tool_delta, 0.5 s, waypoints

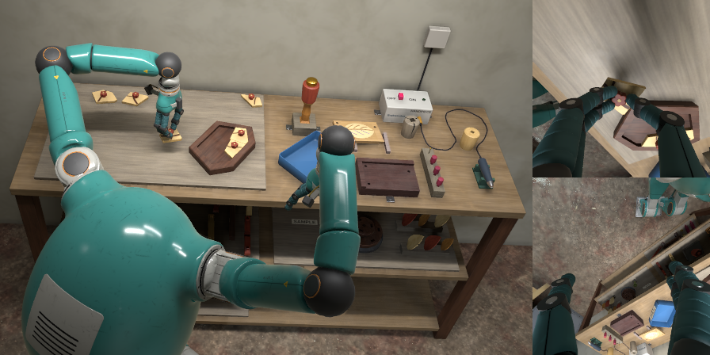R 222 1077 912, 0 100 0, -82 0 57, 126, tips 0 -75 146, 12 74 147, -12 74 147. L -168 1286 1403, 1 100 0, 53 0 85, 13, tips 0 15 146, 12 -13 146, -12 -16 147. Base. Camera 2190, 7 72 69, 100 -9 0

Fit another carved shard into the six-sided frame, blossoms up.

R500500500500500500500 L425566503499500426487t500496499i500502500m500505499 B500500500
